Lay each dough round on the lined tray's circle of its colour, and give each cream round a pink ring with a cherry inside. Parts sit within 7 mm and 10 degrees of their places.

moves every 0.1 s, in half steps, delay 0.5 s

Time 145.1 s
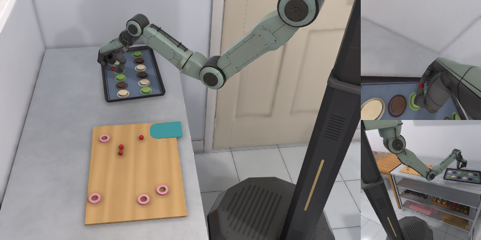C542 R427736602498600501408498540004t522539629i524571631m508552585r487549575e529705556

R500512523
R501512510
R501508504
R500502500500498500500
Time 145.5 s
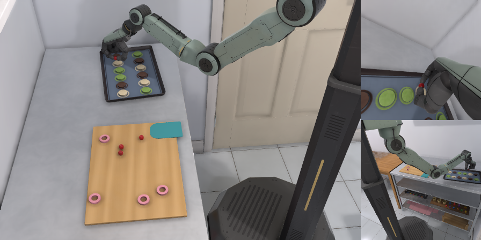C542 R428737622498600501408498540004t522539629i524571631m508552585r487549575e527699566

hold
hold
R500514500
R500528500
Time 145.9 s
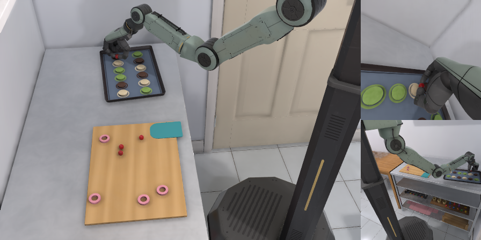C542 R428739626498600501409498540004t522539629i524571631m508552585r487549575e527697567

R500526498
R500516498
R502508500t500501500i500499500
Rt500499500i500501500
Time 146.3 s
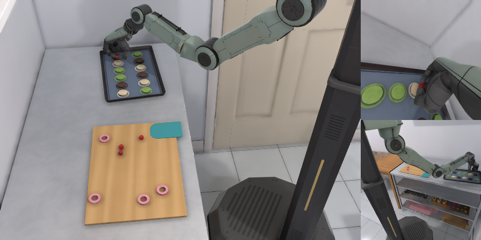C542 R428740626498600501408498540004t522539629i524571631m508552585r487549575e527697567

R500500500
Rt500499500i500501500
Rt500498500i500502500
Rt500496500i499504500
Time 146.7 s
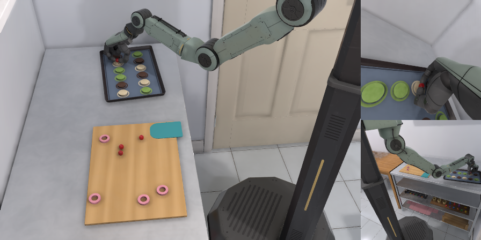C542 R428745626498600501408498539004t522539629i524571631m508552585r487549575e527698567

Rt500494500i499508499m500500501r500500501
Rt500497500i499506500m500500503r500500503
Rm500500504r500500503
Rt500501500r500500503
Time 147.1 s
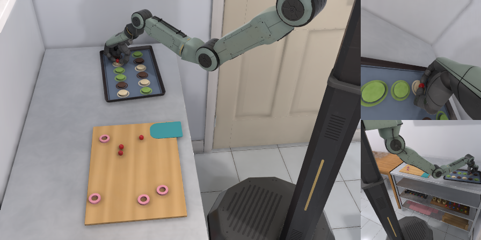C542 R428745626498600501408498540006t522537629i524572631m508552585r487549575e527698567

R500496500
R500490500
R500480498m500500501
R503474495t500499500i500501500
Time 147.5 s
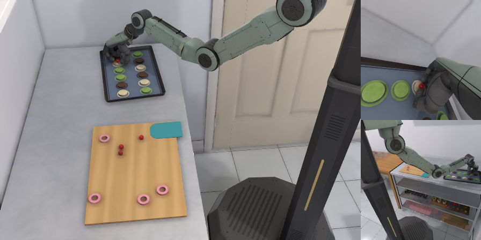C542 R428745626498600501408498540014t522533629i523579630m508552587r487549577e527698567

R505470480
R511470462
R516476442
R520484425
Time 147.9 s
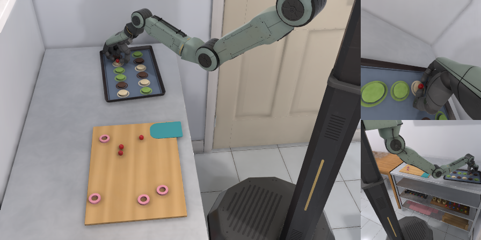C542 R428743626498600501408498540013t522533629i523580631m508552589r486549579e527698567

R524494407
R528500398
R529502394
R529500394
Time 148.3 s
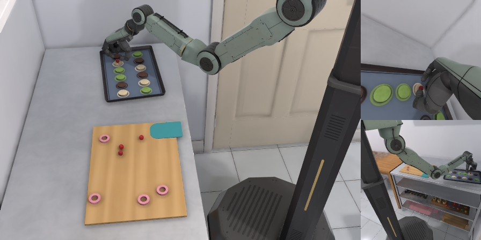C542 R431736618497600501408497540015t522532629i523581631m508552590r486549579e530702562

R529500394
R529502394
R529502394
R527502394
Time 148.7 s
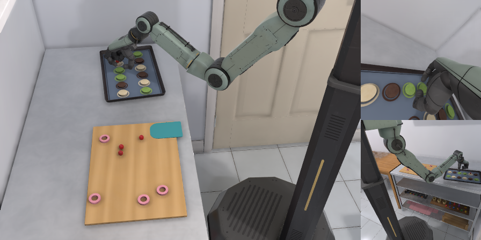C542 R437735596497600501408497540015t522532629i523581631m508552590r486549579e537712550

R527502394
R529502394
R529502394
R529500394
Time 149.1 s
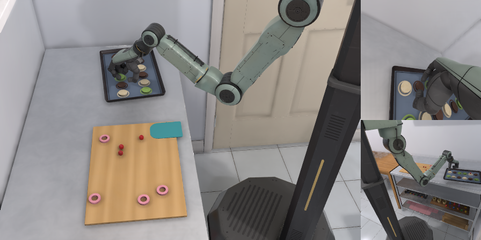C542 R443735573497600502408497540015t522532629i523581631m508552590r486549579e546719538

R529500394
R527500396
R527502396
R525502397
